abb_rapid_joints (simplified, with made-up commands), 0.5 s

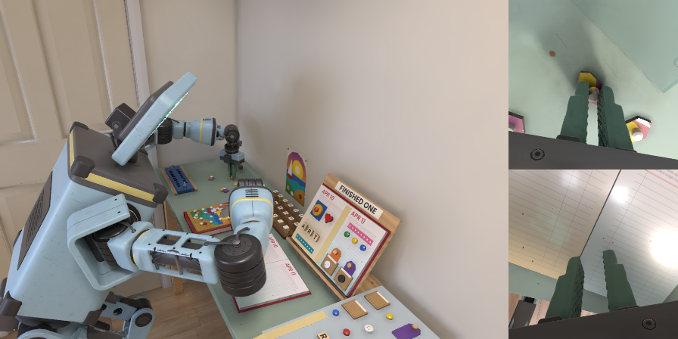R joints 137 55 -97 123 -81 89 -144, 438 -236 82, 1 0 -100, 51 -86 0, 21. L joints 130 44 -105 64 -82 83 -132, 638 393 20, 0 0 -100, 49 -87 0, 11. Torso joints 308. Base. Camera 63 -1037 769, 39 82 -42, 90 -43 1
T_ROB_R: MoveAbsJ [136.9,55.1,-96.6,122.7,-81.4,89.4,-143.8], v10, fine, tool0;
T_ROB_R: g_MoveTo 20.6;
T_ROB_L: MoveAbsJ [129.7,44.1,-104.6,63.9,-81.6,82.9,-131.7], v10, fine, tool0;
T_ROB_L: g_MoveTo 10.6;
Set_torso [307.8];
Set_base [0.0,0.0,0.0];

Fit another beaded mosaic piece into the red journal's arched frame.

T_ROB_L: MoveAbsJ [135.4,44.3,-105.6,67.7,-79.6,86.7,-126.9], v150, fine, tool0;
T_ROB_L: g_MoveTo 7.9;
